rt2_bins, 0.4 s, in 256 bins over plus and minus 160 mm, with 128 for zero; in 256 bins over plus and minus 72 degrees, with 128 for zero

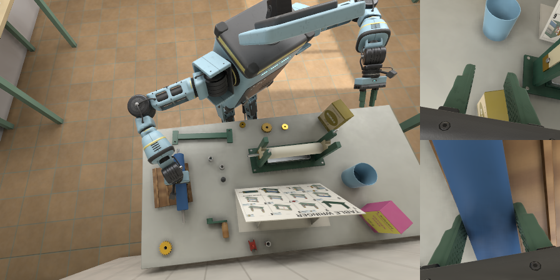R 217 -612 923, 0 1 -100, -48 -88 -1, 54. L 479 281 1126, 66 -38 -64, -50 -87 0, 36. Base. Camera 473 -591 1962, -31 21 -93, 59 81 -2

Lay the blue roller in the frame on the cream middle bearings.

0 126 177 180 141 132 90 152 128 128 128 128 128 128 171 128 128 128
